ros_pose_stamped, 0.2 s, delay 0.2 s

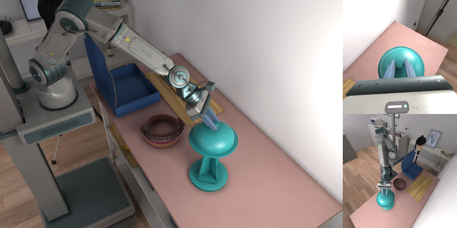R 500 -511 310, 42 -50 -76, -75 -67 3, 25. Base. Camera 13 -1092 1097, 34 62 -70, 88 -48 0
pose: {position: {x: 0.5005, y: -0.5115, z: 0.3098}, orientation: {x: 0.858, y: -0.378, z: 0.310, w: 0.155}}
gripper: {position: 0.0253}
base: {forward: 0.0000, left: 0.0000, turn_left: 0.000}

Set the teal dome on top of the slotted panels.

pose: {position: {x: 0.4945, y: -0.5194, z: 0.2985}, orientation: {x: 0.857, y: -0.381, z: 0.316, w: 0.146}}
gripper: {position: 0.0000}
